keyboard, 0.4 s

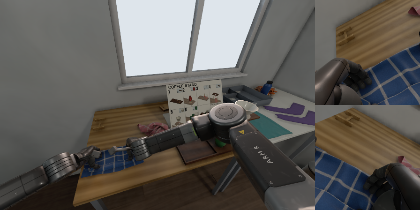R -141 555 371, -23 97 0, -28 -7 96, 37, tips 16 22 124, 21 74 125, 4 74 125, -13 74 122, -28 77 110. L -284 556 329, 20 97 12, 29 6 -96, 37, tips 16 -22 124, 21 -73 125, 4 -74 125, -12 -75 122, -28 -76 109. Base. Camera 1352, 1 55 83, 100 -1 0

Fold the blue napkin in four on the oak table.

R> d3 s6 z50 thumb 0 -20 -3 index 0 10 0 middle 0 10 0 ring 0 13 0 little 0 9 -1 L> d2 s6 z59 thumb 0 30 -4 index 0 -18 0 middle 0 -15 0 ring -1 -14 1 little -1 -17 -4
